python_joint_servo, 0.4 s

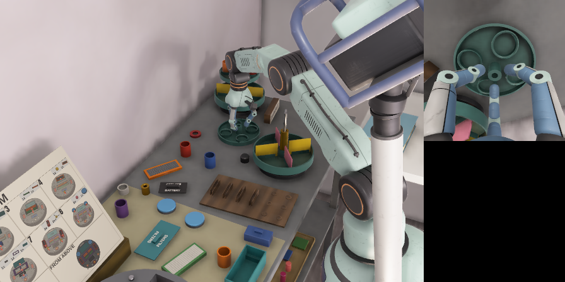R joints 45 52 56 8 66 -70, 446 -465 45, 0 0 -100, 93 37 0, 37, tips 0 -26 147, 23 14 147, -23 13 147. Torso joints 222. Base. Camera -8 947 1025, 30 -76 -58, -94 -35 -3
arm.servo_j([0.785, 0.903, 0.975, 0.135, 1.147, -1.214])
arm.gripper.move(0.037)
arm.move_thumb(0.000, -0.026, 0.147)
arm.move_index(0.023, 0.014, 0.147)
arm.move_middle(-0.023, 0.013, 0.147)
torso.move(0.222)
base.move(0.000, 0.000, 0.000)

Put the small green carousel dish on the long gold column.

arm.servo_j([0.782, 0.915, 0.983, 0.136, 1.126, -1.214])
arm.gripper.move(0.020)
arm.move_thumb(0.000, -0.016, 0.147)
arm.move_index(0.016, 0.009, 0.147)
arm.move_middle(-0.015, 0.008, 0.147)
